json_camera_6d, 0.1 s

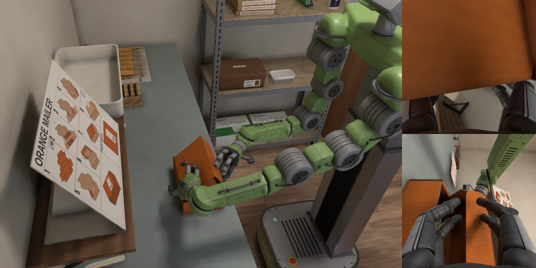R 72 144 1325, -49 53 -69, 8 -76 -64, 29, tips 19 -23 147, 18 22 147, -18 30 147, -18 -22 146. L -76 167 1327, -34 -17 93, -49 87 -1, 81, tips 19 49 147, 18 -49 146, -18 -48 147, -18 48 147. Base. Camera 1889, 3 -75 -66
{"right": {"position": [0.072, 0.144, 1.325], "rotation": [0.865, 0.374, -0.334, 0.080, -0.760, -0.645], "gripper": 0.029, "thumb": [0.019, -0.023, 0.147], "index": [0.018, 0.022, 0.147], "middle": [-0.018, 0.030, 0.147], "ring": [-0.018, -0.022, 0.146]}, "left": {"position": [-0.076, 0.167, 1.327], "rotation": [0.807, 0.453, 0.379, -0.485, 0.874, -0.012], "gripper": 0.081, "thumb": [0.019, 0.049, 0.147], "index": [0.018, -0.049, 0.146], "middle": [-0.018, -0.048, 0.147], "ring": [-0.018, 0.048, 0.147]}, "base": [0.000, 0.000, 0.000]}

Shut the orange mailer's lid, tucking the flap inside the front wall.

{"right": {"position": [0.073, 0.149, 1.328], "rotation": [0.866, 0.292, -0.406, -0.065, -0.740, -0.669], "gripper": 0.029, "thumb": [0.019, -0.023, 0.146], "index": [0.018, 0.022, 0.147], "middle": [-0.018, 0.018, 0.145], "ring": [-0.018, -0.023, 0.146]}, "left": {"position": [-0.075, 0.167, 1.329], "rotation": [0.804, 0.466, 0.369, -0.493, 0.870, -0.024], "gripper": 0.066, "thumb": [0.019, 0.045, 0.147], "index": [0.018, -0.048, 0.147], "middle": [-0.018, -0.048, 0.147], "ring": [-0.018, 0.048, 0.147]}, "base": [0.000, 0.000, 0.000]}
